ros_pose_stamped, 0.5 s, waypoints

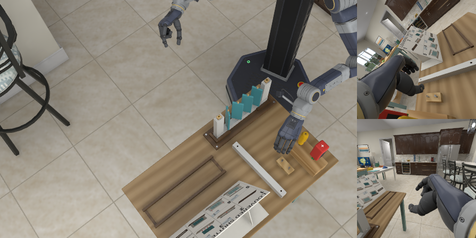R 502 -320 363, 63 46 -63, 78 -44 45, 30, tips 15 16 124, 15 78 125, 7 43 74, -10 40 66, -21 39 59. L 623 258 189, 33 6 -94, -94 8 -33, 45, tips 15 -18 124, 21 -77 125, 4 -79 125, -12 -80 122, -27 -82 109. Base. Camera 1286 308 1779, -32 -27 -91, -51 86 -8
right_pose: {position: {x: 0.5015, y: -0.3203, z: 0.3632}, orientation: {x: -0.733, y: -0.528, z: -0.429, w: 0.002}}
right_gripper: {position: 0.0300}
right_thumb: {thumb_x: 0.0151, thumb_y: 0.0156, thumb_z: 0.1242}
right_index: {index_x: 0.0146, index_y: 0.0778, index_z: 0.1254}
right_middle: {middle_x: 0.0065, middle_y: 0.0435, middle_z: 0.0745}
right_ring: {ring_x: -0.0097, ring_y: 0.0403, ring_z: 0.0660}
right_little: {little_x: -0.0212, little_y: 0.0388, little_z: 0.0594}
left_pose: {position: {x: 0.6225, y: 0.2580, z: 0.1894}, orientation: {x: -0.674, y: 0.719, z: -0.091, w: 0.145}}
left_gripper: {position: 0.0452}
left_thumb: {thumb_x: 0.0152, thumb_y: -0.0179, thumb_z: 0.1242}
left_index: {index_x: 0.0210, index_y: -0.0771, index_z: 0.1254}
left_middle: {middle_x: 0.0041, middle_y: -0.0790, middle_z: 0.1251}
left_ring: {ring_x: -0.0124, ring_y: -0.0802, ring_z: 0.1217}
left_little: {little_x: -0.0275, little_y: -0.0822, little_z: 0.1095}
base: {forward: 0.0000, left: 0.0000, turn_left: 0.000}

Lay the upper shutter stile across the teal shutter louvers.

right_pose: {position: {x: 0.5016, y: -0.3208, z: 0.3630}, orientation: {x: -0.733, y: -0.528, z: -0.429, w: 0.002}}
right_gripper: {position: 0.0299}
right_thumb: {thumb_x: 0.0152, thumb_y: 0.0155, thumb_z: 0.1242}
right_index: {index_x: 0.0147, index_y: 0.0780, index_z: 0.1254}
right_middle: {middle_x: 0.0066, middle_y: 0.0435, middle_z: 0.0737}
right_ring: {ring_x: -0.0097, ring_y: 0.0403, ring_z: 0.0661}
right_little: {little_x: -0.0209, little_y: 0.0390, little_z: 0.0586}
left_pose: {position: {x: 0.7037, y: 0.2146, z: 0.0711}, orientation: {x: -0.565, y: 0.777, z: 0.142, w: 0.237}}
left_gripper: {position: 0.0501}
left_thumb: {thumb_x: 0.0152, thumb_y: -0.0141, thumb_z: 0.1241}
left_index: {index_x: 0.0210, index_y: -0.0791, index_z: 0.1251}
left_middle: {middle_x: 0.0041, middle_y: -0.0797, middle_z: 0.1248}
left_ring: {ring_x: -0.0125, ring_y: -0.0801, ring_z: 0.1216}
left_little: {little_x: -0.0274, little_y: -0.0821, little_z: 0.1095}
